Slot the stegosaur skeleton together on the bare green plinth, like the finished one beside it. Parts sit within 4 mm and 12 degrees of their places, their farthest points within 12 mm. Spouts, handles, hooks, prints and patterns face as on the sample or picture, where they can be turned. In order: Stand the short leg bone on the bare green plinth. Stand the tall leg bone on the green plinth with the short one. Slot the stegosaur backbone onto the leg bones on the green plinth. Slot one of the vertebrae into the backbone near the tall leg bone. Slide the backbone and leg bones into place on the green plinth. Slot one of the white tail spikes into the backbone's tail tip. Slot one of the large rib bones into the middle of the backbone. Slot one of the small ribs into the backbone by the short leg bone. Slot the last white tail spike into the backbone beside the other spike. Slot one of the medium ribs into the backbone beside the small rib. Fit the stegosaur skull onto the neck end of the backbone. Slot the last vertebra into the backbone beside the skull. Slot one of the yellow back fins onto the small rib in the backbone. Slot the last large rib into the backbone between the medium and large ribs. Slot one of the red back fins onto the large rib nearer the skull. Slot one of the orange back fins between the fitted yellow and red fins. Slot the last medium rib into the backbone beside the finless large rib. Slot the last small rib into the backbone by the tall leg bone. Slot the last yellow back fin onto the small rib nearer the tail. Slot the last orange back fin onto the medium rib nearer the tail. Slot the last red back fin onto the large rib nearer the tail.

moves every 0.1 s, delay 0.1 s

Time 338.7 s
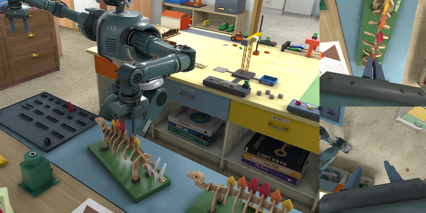C529 R309620668500600499400500505061e349599722 L478646462499600500580501560005e524600521

L501501499500500499510
hold
L500500499500500500500
hold
L500499500
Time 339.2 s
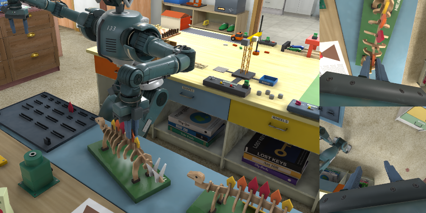C529 R309620667500600499400500505061e349599722 L479647462500600500580500560015e524600521

hold
hold
L500499500
L500497500
L500491500
L499484500
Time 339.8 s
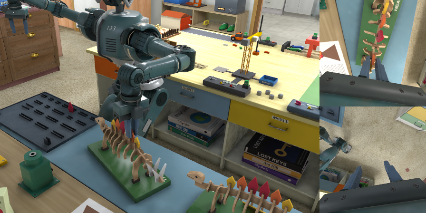C529 R309620667500600499400500505061e349599722 L479646462500600500580500560015e524600521

L498473502
L494466507500499500500
L483470520500497500500
L473480533500495500500
L468493540500494500500
